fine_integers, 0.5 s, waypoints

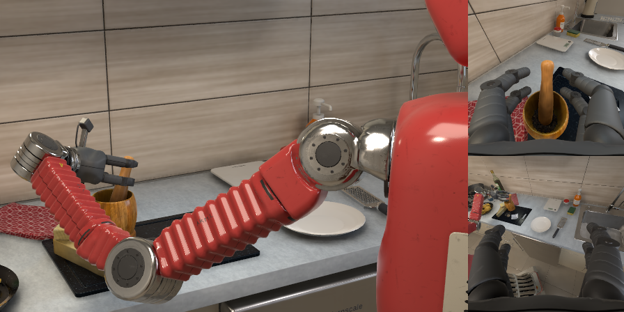R 430 -90 479, 33 82 -47, 92 -40 -5, 126, tips 18 -74 147, 18 74 147, -18 74 147, -18 -74 147. L 334 747 160, 90 -22 -36, -24 -97 -1, 51, tips 19 34 146, 18 -33 147, -18 -34 146, -18 34 147. Camera -962 82 635, 91 29 -30, 30 -95 0
43023,-9000,47854,-19197,-12230,-11085,12610,1842,-7382,14668,1842,7364,14674,-1842,7364,14674,-1842,-7364,14674,33364,74669,15959,24729,-3162,16924,5119,1858,3377,14615,1842,-3342,14653,-1842,-3378,14637,-1842,3386,14652

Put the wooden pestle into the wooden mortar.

43022,-9003,47853,-19196,-12233,-11092,12610,1842,-7381,14669,1842,7362,14674,-1842,7362,14674,-1842,-7362,14675,29634,75549,21723,26368,-3364,14639,5127,1858,3391,14615,1842,-3304,14654,-1842,-3346,14641,-1842,3381,14654
